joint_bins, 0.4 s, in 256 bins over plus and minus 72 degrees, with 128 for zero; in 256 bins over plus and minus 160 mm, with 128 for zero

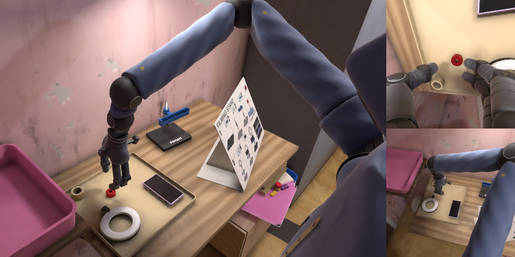R joints 115 17 -122 107 -56 4 9, 772 20 91, 21 6 -98, -96 18 -19, 50, tips 0 -37 177, 15 36 178, -15 36 178. Torso joints 618. Base. Camera 120 462 851, 48 -66 -58, -77 -63 8

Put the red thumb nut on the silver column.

127 126 128 126 128 130 125 85 128 128 128 128 128 128 128 128 128 128 128 128 128
